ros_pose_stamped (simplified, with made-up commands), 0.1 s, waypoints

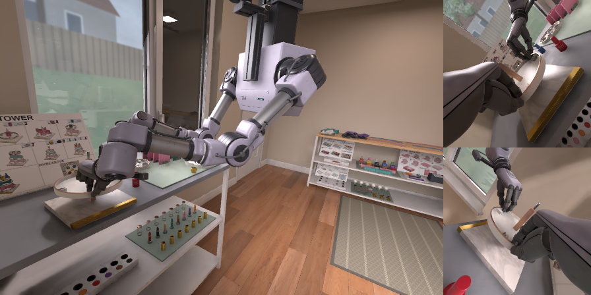R 625 -92 89, 26 30 -92, 57 72 39, 0, tips 15 41 124, 21 52 125, 5 53 125, -12 43 56, -28 40 51. L 668 76 90, 33 -32 -89, -14 92 -38, 0, tips 15 -41 123, 21 -52 125, 5 -54 125, -12 -43 56, -28 -40 50. Base. Camera 609 731 390, -46 -85 -24, -89 46 8
right_pose: {position: {x: 0.6253, y: -0.0922, z: 0.0889}, orientation: {x: 0.324, y: 0.925, z: 0.186, w: 0.075}}
right_gripper: {position: 0.0000}
right_thumb: {thumb_x: 0.0147, thumb_y: 0.0410, thumb_z: 0.1236}
right_index: {index_x: 0.0208, index_y: 0.0520, index_z: 0.1255}
right_middle: {middle_x: 0.0050, middle_y: 0.0530, middle_z: 0.1248}
right_ring: {ring_x: -0.0118, ring_y: 0.0433, ring_z: 0.0557}
right_little: {little_x: -0.0278, little_y: 0.0404, little_z: 0.0505}
left_pose: {position: {x: 0.6683, y: 0.0761, z: 0.0900}, orientation: {x: -0.099, y: 0.967, z: -0.179, w: 0.154}}
left_gripper: {position: 0.0000}
left_thumb: {thumb_x: 0.0149, thumb_y: -0.0409, thumb_z: 0.1234}
left_index: {index_x: 0.0208, index_y: -0.0516, index_z: 0.1252}
left_middle: {middle_x: 0.0050, middle_y: -0.0537, middle_z: 0.1252}
left_ring: {ring_x: -0.0118, ring_y: -0.0427, ring_z: 0.0558}
left_little: {little_x: -0.0278, little_y: -0.0404, little_z: 0.0504}
base: {forward: 0.0000, left: 0.0000, turn_left: 0.000}

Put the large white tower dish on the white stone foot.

right_pose: {position: {x: 0.6254, y: -0.0922, z: 0.0609}, orientation: {x: 0.325, y: 0.927, z: 0.178, w: 0.063}}
right_thumb: {thumb_x: 0.0197, thumb_y: 0.0675, thumb_z: 0.1113}
right_index: {index_x: 0.0199, index_y: 0.0345, index_z: 0.1174}
right_middle: {middle_x: 0.0050, middle_y: 0.0388, middle_z: 0.1164}
right_ring: {ring_x: -0.0116, ring_y: 0.0425, ring_z: 0.0556}
right_little: {little_x: -0.0274, little_y: 0.0396, little_z: 0.0514}
left_pose: {position: {x: 0.6692, y: 0.0766, z: 0.0620}, orientation: {x: -0.107, y: 0.968, z: -0.178, w: 0.142}}
left_thumb: {thumb_x: 0.0204, thumb_y: -0.0680, thumb_z: 0.1103}
left_index: {index_x: 0.0199, index_y: -0.0370, index_z: 0.1184}
left_middle: {middle_x: 0.0050, middle_y: -0.0393, middle_z: 0.1173}
left_ring: {ring_x: -0.0115, ring_y: -0.0418, ring_z: 0.0557}
left_little: {little_x: -0.0274, little_y: -0.0395, little_z: 0.0513}
base: {forward: -0.0004, left: -0.0004, turn_left: 0.000}
